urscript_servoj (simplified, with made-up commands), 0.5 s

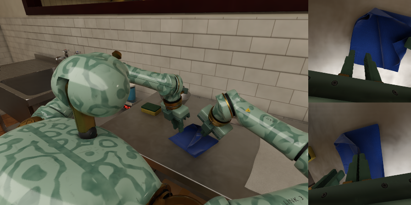R joints 117 52 -85 119 -113 82 -116, 541 -137 965, 36 38 -85, -22 -85 -48, 2. L joints 131 10 -99 96 128 -92 93, 524 -31 957, 23 -9 -97, -32 -95 1, 21. Torso joints 176. Camera -32 -298 1384, 73 51 -45, 57 -82 -1
right: servoj([2.0433, 0.9067, -1.4829, 2.0726, -1.9678, 1.4240, -2.0228])
right: rq_move(250)
left: servoj([2.2856, 0.1806, -1.7236, 1.6680, 2.2321, -1.6074, 1.6283])
left: rq_move(205)
set_torso([0.176])

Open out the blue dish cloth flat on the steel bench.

right: rq_move(249)
left: servoj([2.2261, 0.1822, -1.7628, 1.7383, 2.1244, -1.5402, 1.6748])
